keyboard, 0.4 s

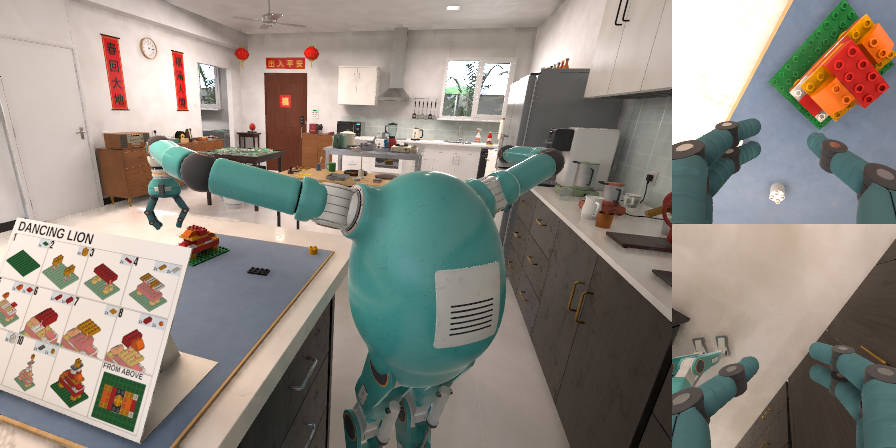R 718 381 1467, 1 100 -1, 95 -1 32, 45, tips 0 -32 146, 12 30 146, -12 31 147. L -515 359 1051, 0 100 0, 98 0 21, 41, tips 0 30 145, 12 -29 146, -12 -29 146. Base. Camera 502, 1 31 95, 100 -4 0

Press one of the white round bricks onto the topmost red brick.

R> x1 L> a21 f23 s26 q16 z3
